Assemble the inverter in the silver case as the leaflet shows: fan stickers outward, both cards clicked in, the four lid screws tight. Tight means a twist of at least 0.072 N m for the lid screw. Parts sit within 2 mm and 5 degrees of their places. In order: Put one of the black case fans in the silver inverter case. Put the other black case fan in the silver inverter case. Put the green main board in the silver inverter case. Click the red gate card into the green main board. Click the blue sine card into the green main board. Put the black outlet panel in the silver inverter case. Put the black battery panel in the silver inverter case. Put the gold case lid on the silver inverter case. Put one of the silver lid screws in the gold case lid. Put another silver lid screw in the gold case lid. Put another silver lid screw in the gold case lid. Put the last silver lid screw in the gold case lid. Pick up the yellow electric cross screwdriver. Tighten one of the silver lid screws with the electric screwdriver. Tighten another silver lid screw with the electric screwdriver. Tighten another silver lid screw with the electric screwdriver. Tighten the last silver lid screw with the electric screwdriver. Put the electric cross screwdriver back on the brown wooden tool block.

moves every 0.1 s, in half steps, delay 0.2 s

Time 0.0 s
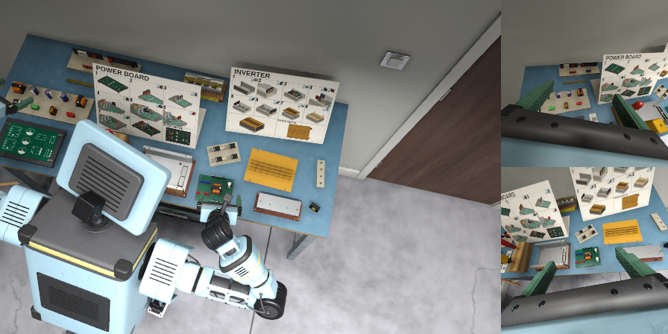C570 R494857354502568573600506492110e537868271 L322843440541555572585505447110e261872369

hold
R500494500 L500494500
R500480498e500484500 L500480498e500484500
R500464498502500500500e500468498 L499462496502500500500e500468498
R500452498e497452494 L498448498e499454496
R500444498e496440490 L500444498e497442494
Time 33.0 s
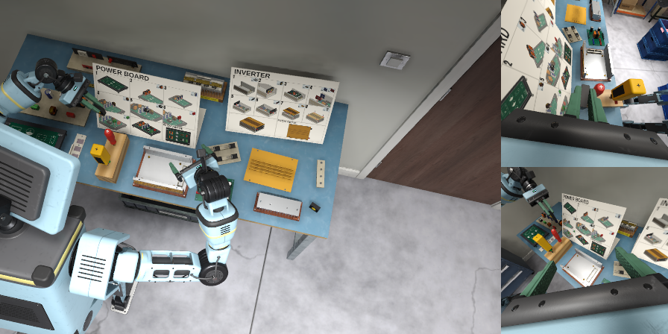C570 R469842383455557569584500555110e491871297 L386872438566570472462500408014e293853405

B498474500
B498472500
B498471500
B498470500
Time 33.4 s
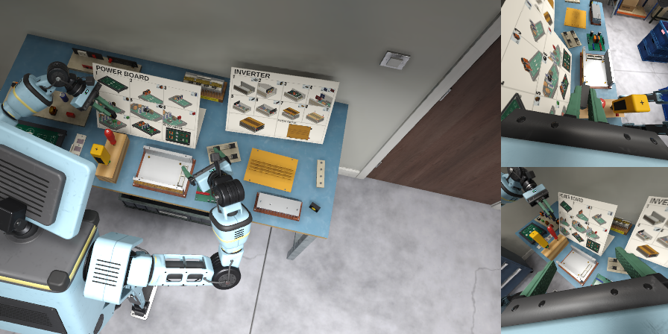C570 R480842380455557569584500555110e502871294 L397872435566570472462500408014e304853401

B498469500
B498467500
B497467500
B497466501
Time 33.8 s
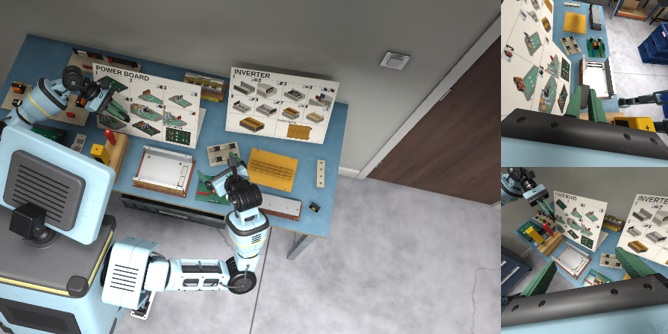C570 R493842376455557569584500555110e515871290 L410872431566570472462500408014e317853398

B498465501
B498464500
B497463500
B497463500
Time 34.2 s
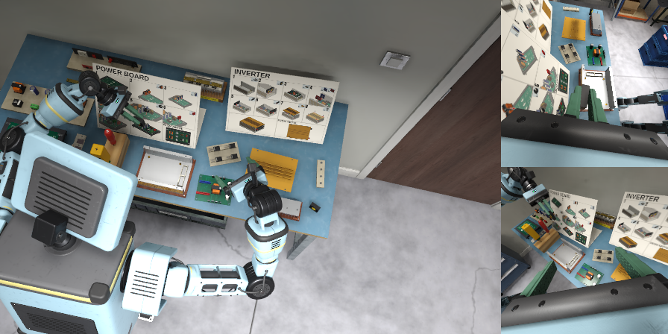C570 R508842372455557569584500555110e530871286 L425872427566570473462500408014e332853394

B497462500
B497462500
B497461500
B497461500
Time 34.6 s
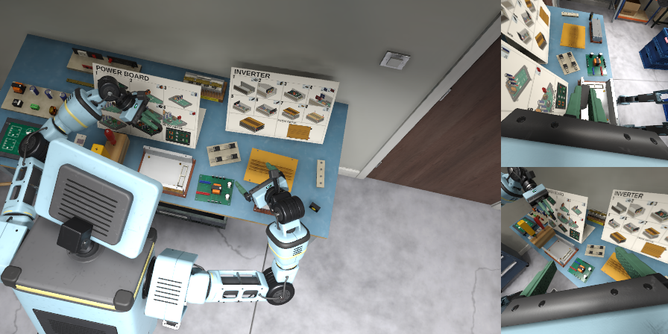C570 R526842367455557569584500555110e546871281 L443872422566570473462500408014e348853389

B497460501
B498459501
B498459500
B497460500
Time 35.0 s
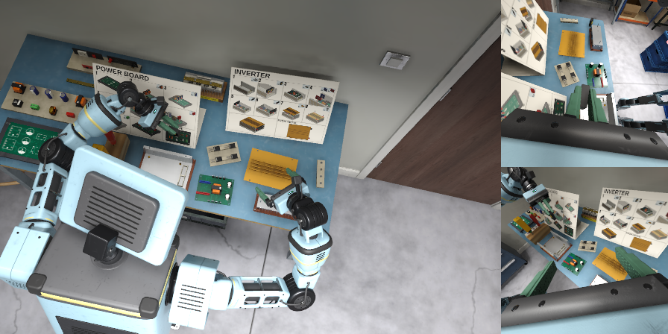C570 R541842363455557569584500555110e563871277 L457872418566570473462500408014e365853384

B497459500
B497459500
B497460500
B497459501
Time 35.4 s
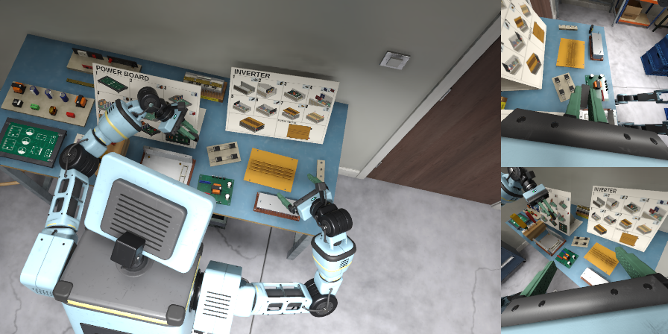C570 R558842358455557569584500555110e581871272 L475872413566570473462500408014e382853379

B497459501
B497460500
B497461500
B497461500
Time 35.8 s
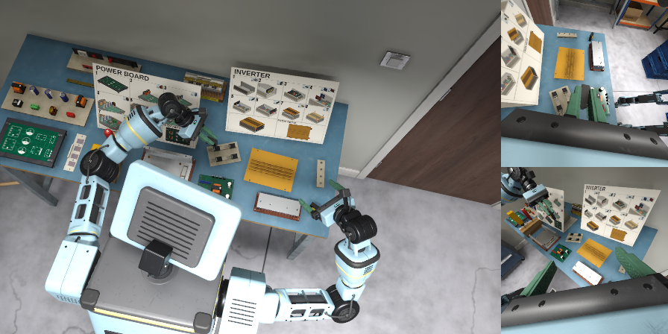C570 R575842353455557569583500555110e598871267 L492872408566570473462500407014e399853374

B497462500
B497462500
B497462500
B498463501
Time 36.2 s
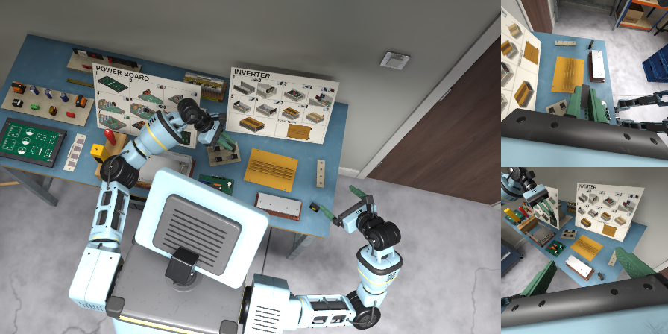C570 R592842349455557569583500555110e614871263 L508872403566570473462500407014e415853370

B498463501
B497464500
B497465500
B498466500
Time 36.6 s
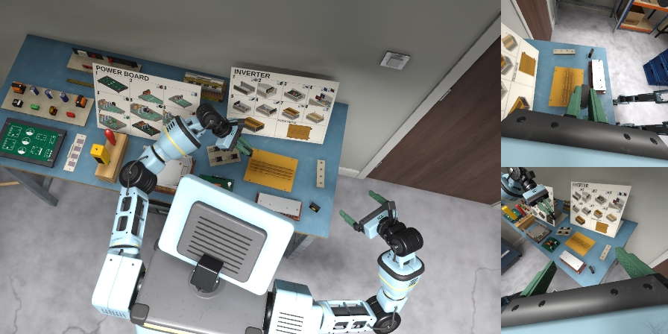C570 R607842345455557568583500555110e630871259 L524872399566570473462500407014e431853365

B498468500
B498469500
B498469500
B498471500
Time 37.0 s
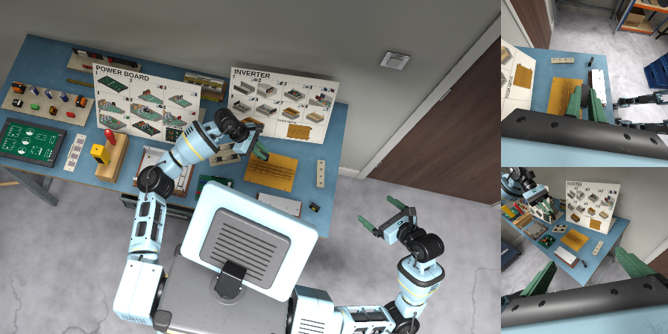C570 R623842341455557568583500555110e644871255 L539872395566570473462500407014e445853361

B497472500
B498473501
B498474501
B498476500
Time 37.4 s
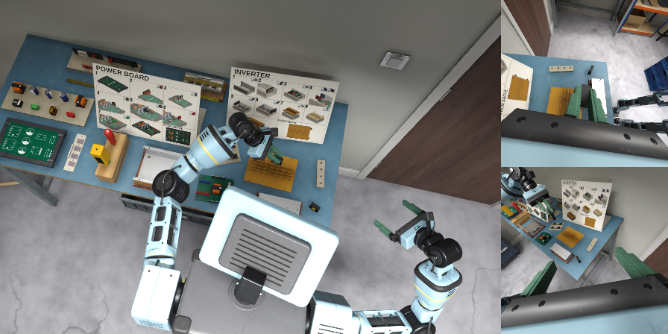C570 R633842337455557568583500555110e656871252 L550872392566570473462500407014e457853358

B498477500
B499479500
B499480500
B499481500
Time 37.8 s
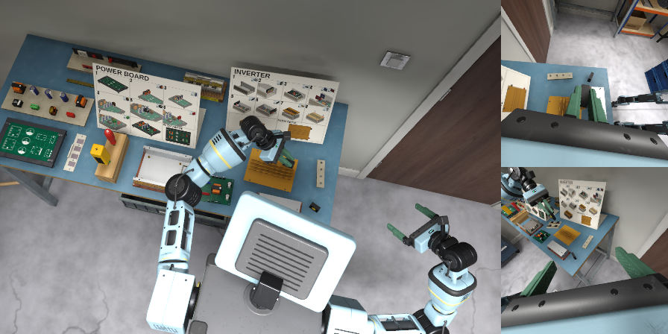C570 R644842334455557568583500555110e666871249 L561872389566570473462500407014e467853355

B499483500
B499485500
B499486500
B499488500
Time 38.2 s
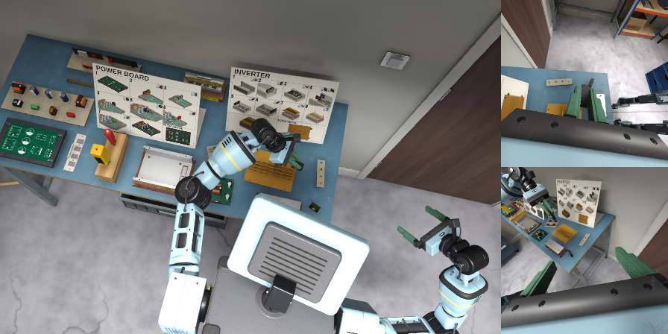C570 R651842333455557568583500555110e673871247 L567872387566570473462500407014e474853353

B499489500
B499491500
B499493500
B499494500
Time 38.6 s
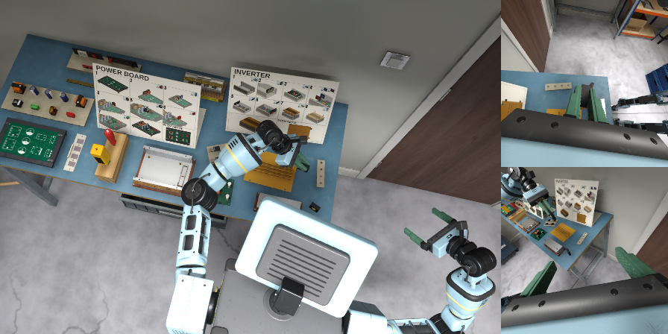C570 R655842332455557568583500555110e678871246 L572872386566570473462500407014e479853352

B500496500
B500498500
hold
hold
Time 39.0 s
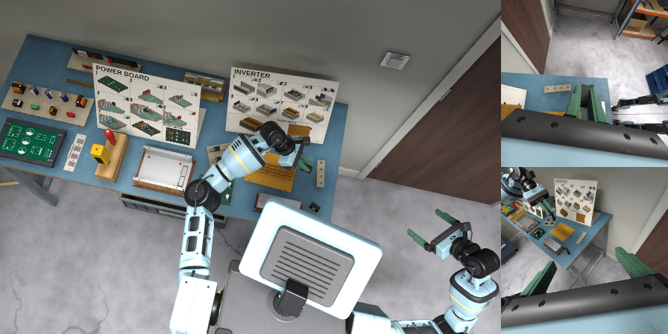C570 R657842331455557568583500555110e680871245 L574872385566570473462500407014e481853351

hold
hold
L472512505500486500500
L441522510500474500500
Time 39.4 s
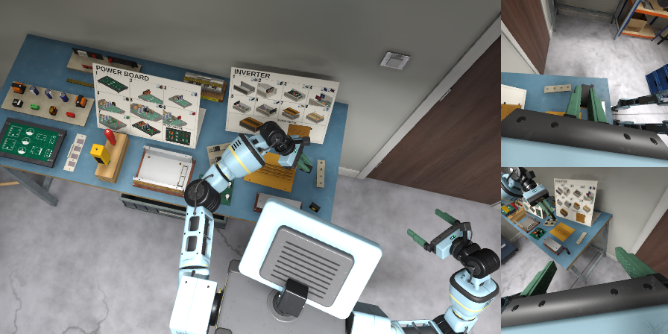C570 R657842331455557568583500555110e680871245 L573872385566570473462500407014e481853351

L421526513500468498500
L419528514500464498500
L419530514498462500500
L421530513498466500500
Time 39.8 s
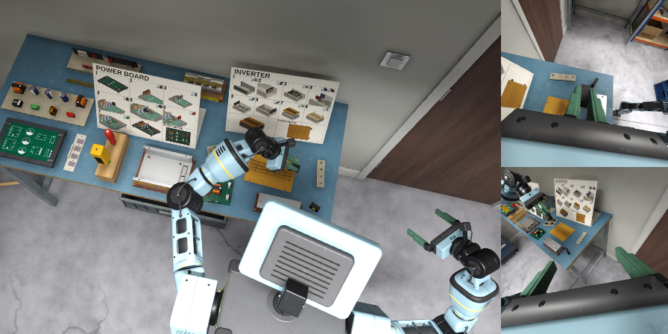C570 R657842331455557568583500555110e680871245 L558877388571569490486500401014e460860349

L419530514500466500500
L419530514500464500500
L419528514500464500500
L417528514498464500500
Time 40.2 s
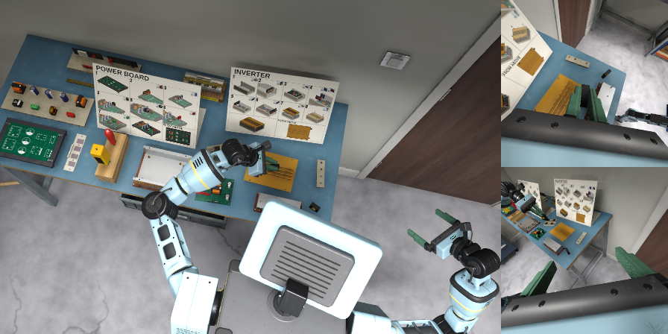C570 R657842331455557568583500555110e680871245 L540884391571570509513500401014e441863341

L417530514498464500500
L417530514500464500500
L417530514500464500500
L415528514500464500500
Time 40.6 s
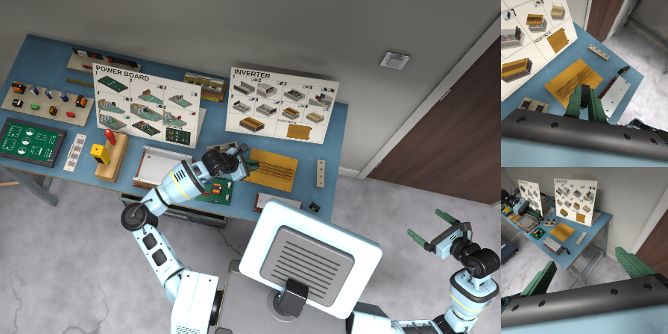C570 R657842331455557568583500555110e680871245 L522890394566570528540500408014e426864331

L417528514500464500500
L415530514500464500500
L413530515500464500500
L413528513500464500500e462484458
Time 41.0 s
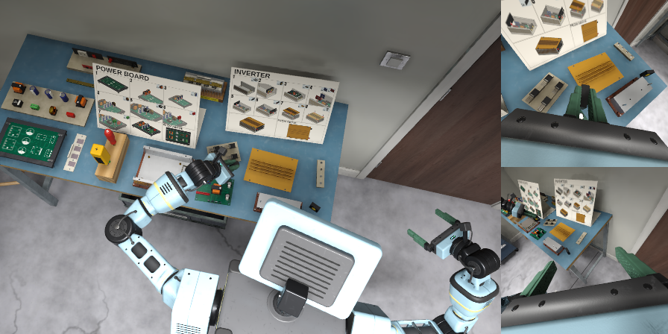C570 R657842331455557568583500555110e680871245 L503897397556570545563500423014e415863321

L415528512500464500500e467484461
L413530513500462500500e471486462
L413532513500462502500
L413530513500464502500
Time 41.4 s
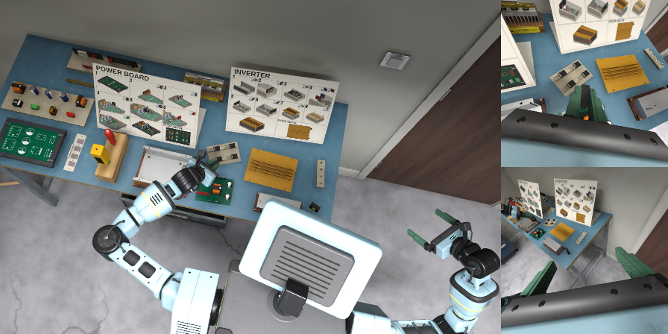C570 R657842331455557568583500555110e680871245 L484903400541569559582500443014e408860312

L413530511500464500500
L417528510500464500500
L424524509500468500500
L441518508500476500500
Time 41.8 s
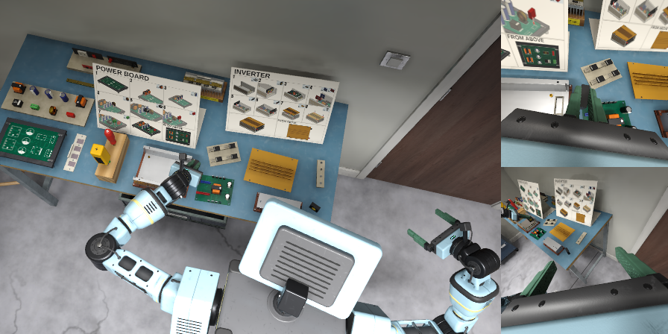C570 R657842331455557568583500555110e680871245 L463910402521569569596500471014e404858305

L466510506500486500500
L490504502
hold
hold
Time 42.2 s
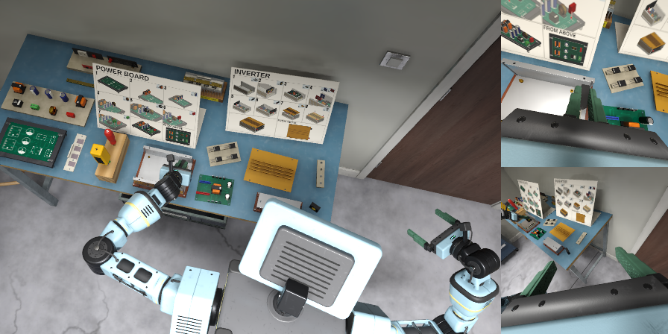C570 R657842331455557568583500555110e680871245 L457912403515569570598500479014e403858304

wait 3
L500518502
L498536502
L498538500
L498528500
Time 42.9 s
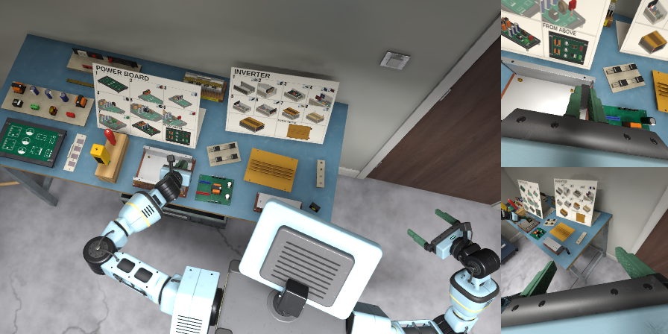C570 R657842331455557568583500555110e680871245 L457916403515569570598500479014e403860304

L500516500
hold
hold
hold
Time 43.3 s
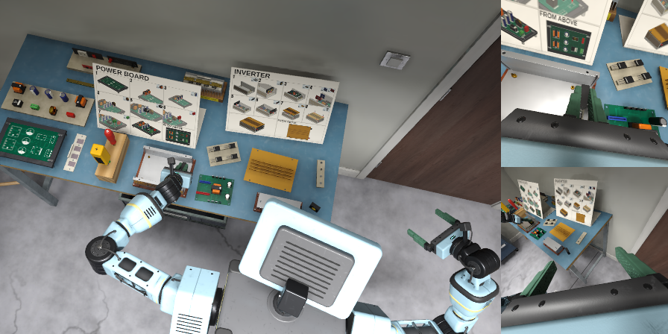C570 R657842331455557568583500555110e680871245 L456920403515569570598500479014e404861304

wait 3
L500504500
L498508500
L498508500
L500508500
L500516500
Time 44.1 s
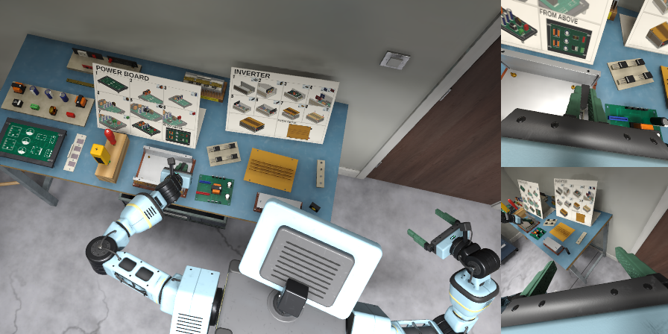C570 R657842331455557568583500555110e680871245 L456921403515569570598500479014e404862304

L500520500
L500514500
hold
hold
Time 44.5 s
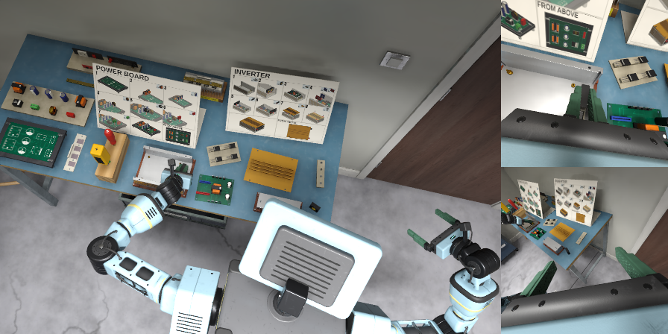C570 R657842331455557568583500555110e680871245 L456924403515569571598500479014e405863305

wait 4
L500506498500500500514
L500506498500500500511
hold
hold
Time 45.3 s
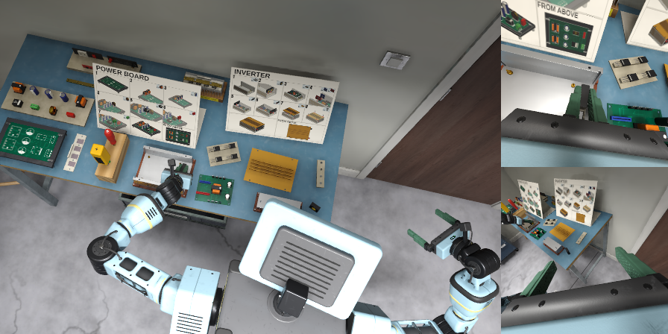C570 R657842331455557568583500555110e680871245 L456925403515569570598500479027e405863305

hold
hold
hold
hold
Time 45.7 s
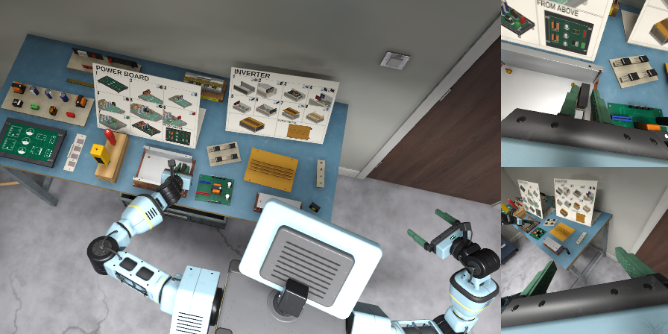C570 R657842331455557568583500555110e680871245 L456925403515569571598500479025e405863305

L500486500
L502468500
L512446498498506500500
L529434493498512500511
L557440486498522500500
